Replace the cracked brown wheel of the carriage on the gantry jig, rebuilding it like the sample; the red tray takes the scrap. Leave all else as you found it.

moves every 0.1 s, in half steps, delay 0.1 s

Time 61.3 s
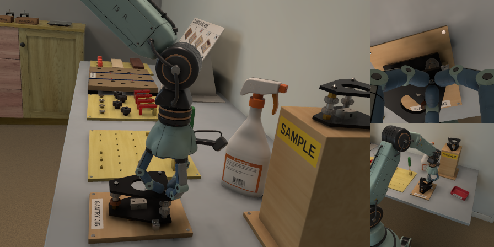C521 R497594408500600500439500420010t500487632i511506633m488507633e424485416

Rm504497500
R500500500500494500500t500505500i495497500m505498500
R500500500500458500500t500501499i498498498m503499498
R500500500500420500500t500503497i495497495m505497495
R500502500500396500500i495497495m505497495
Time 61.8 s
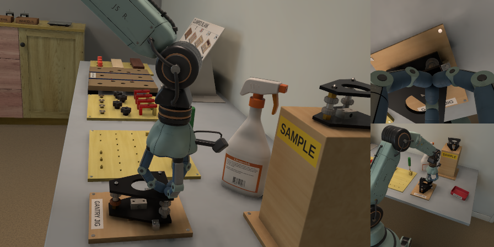C521 R497593408500600500443500418002t500491633i507504634m491505634e424485416

R500500500500390500500t500504497
R500500500500390500500i494497496m506497496
R500500500500388500500
R500500500502390500500t500505496i493496494m507496494
R500500500502390500500
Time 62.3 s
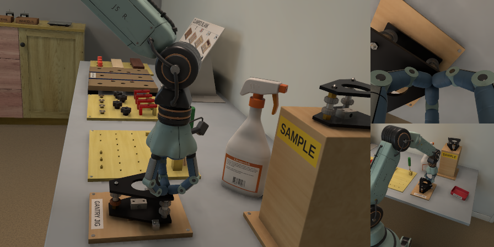C521 R497594408500600500542500409002t500491633i508504633m491505633e424485416

R500500500500390500500t500507495i491495493m508495493
R500500500500388500500
R502500500500390500500i490495492m510494492
R502500500500390500500t500508494i489494492
R502500500500388500500
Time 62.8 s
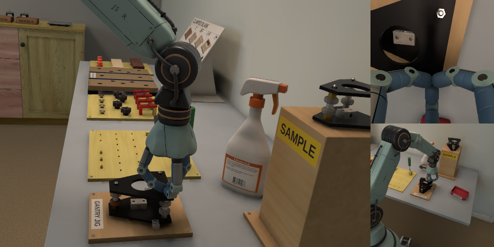C521 R497594408500600500600500491002t500491632i508504633m492504633e424485416

R502500500500390500500
R502500500500390500500
R502500500500390500500
R502500500500390500500
R502500500500390500500
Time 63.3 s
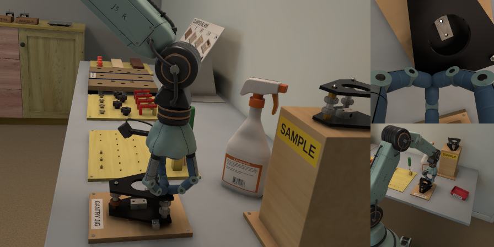C521 R497593408500600500558500582002t500491632i508504633m492504633e424485416

R502500500500388500500
R502500500500390500500
R502500500500390500500
R502500500500388500500
R502500500500390500500
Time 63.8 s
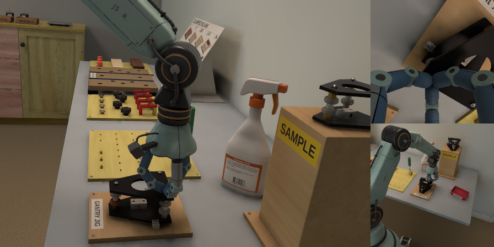C521 R497593408500600500458500591002t500491632i508504633m492504633e424485416

R502500502500388500500
R502500502500408500500t500504497i494497496m505497496
R502500502500442500500t500499500i499500500m501500500
R502500502500472500500t500498500i502501500m498501500
Rt500495500i504502500m496502500
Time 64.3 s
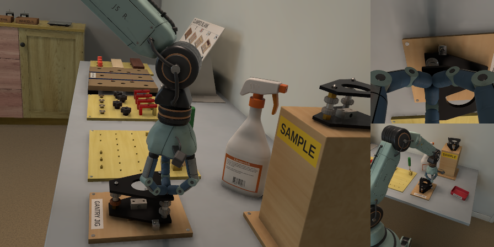C521 R497593408500600499406500534002t500491632i508504633m492505633e424485416

Rt500494500i506503500m495503500
Rt500496500i505503500
Ri503502500
Ri501501500
hold
R500500500500506500500t500502500i497499499m502499499
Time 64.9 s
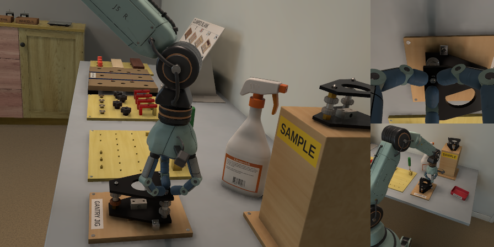C521 R497593408500600499405500532014t500485632i514507633m487507633e424485416

R500500500500516500500t500504498i494497496m506497496
R500500500500544500500t500502499i497499498m503499498
R500500500500580500500t500504498i495497497m506497497
R500500498500604500500t500499501i502501502m498501502
R500500498500612500500
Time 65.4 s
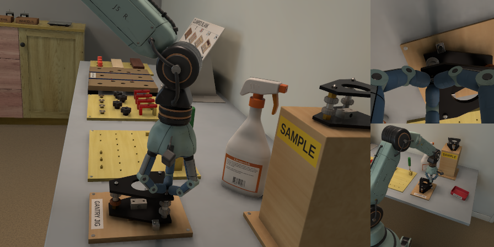C521 R497593408500600500422500562006t500488631i509506630m491506630e424485416

R500500500500610500500
R500500500500612500500
R500500500500612500500
R500500500500612500500
R500500500500612500500
